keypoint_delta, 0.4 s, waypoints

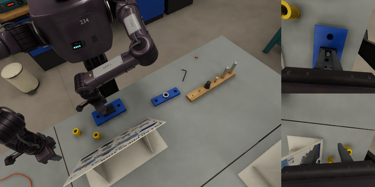R -433 688 142, 0 100 0, -68 0 74, 52. L -285 801 391, 1 100 0, -55 0 84, 17. Base. Camera 856, -7 85 53, 100 9 0

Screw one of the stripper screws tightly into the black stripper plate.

R500500500499501500499501500 L500500501500500473499500525 B500500500
